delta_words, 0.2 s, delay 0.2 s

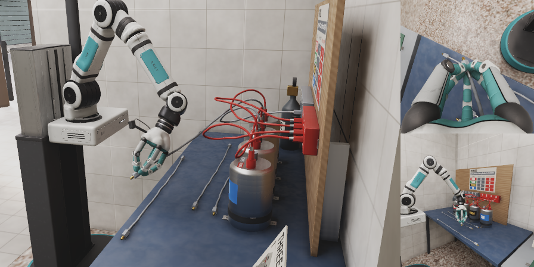R -195 490 1178, -46 78 -42, 57 62 54, 12, tips 0 -12 145, 12 -4 146, 9 11 146, -8 12 146, -12 -4 146. Base. Camera 635, 0 29 96, 100 0 0

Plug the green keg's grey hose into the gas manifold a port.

R right 46 up 69 away 74 tipnear 1 ccw 26 tipleft 2 close 12t500510494i484506490m490487491r510485490l517505489 B500500500
